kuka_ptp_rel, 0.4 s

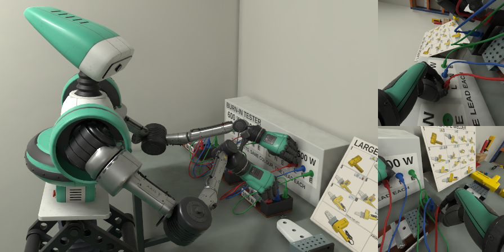R joints 54 24 -62 100 9 -88 113, 581 -45 882, 35 33 -88, 70 -72 1, 2, tips 15 35 125, 16 59 125, 7 43 74, -10 40 66, -21 40 59. L joints 49 15 -29 73 50 -40 -68, 719 73 928, 74 1 -67, -26 93 -27, 5, tips 16 -30 125, 16 -58 124, 7 -43 74, -10 -40 65, -22 -40 58. Torso joints 253. Base. Camera 84 -1186 1559, 19 92 -34, 98 -21 -2

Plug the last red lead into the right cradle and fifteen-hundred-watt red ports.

R: PTP_REL {A1 -0.82, A2 0.97, A3 -1.26, A4 0.05, A5 -1.07, A6 2.84, A7 -1.15}
R: GRIP(0.0)
R: SET_thumb({thumb_x 4.2, thumb_y 29.5, thumb_z -17.5})
R: SET_index({index_x 6.7, index_y -27.8, index_z -17.9})
R: SET_middle({middle_x 0.5, middle_y 0.1, middle_z -5.0})
R: SET_ring({ring_x 0.0, ring_y 0.0, ring_z -4.3})
R: SET_little({little_x 0.7, little_y -0.1, little_z -2.6})
L: PTP_REL {A1 -2.90, A2 0.58, A3 -0.37, A4 2.77, A5 -2.57, A6 4.11, A7 -0.73}
L: GRIP(12.3)
L: SET_thumb({thumb_x -0.8, thumb_y -2.2, thumb_z -1.1})
L: SET_index({index_x -1.1, index_y -3.8, index_z -0.3})
L: SET_ring({ring_x 0.1, ring_y -0.1, ring_z 1.4})
L: SET_little({little_x -0.1, little_y 1.0, little_z 0.8})
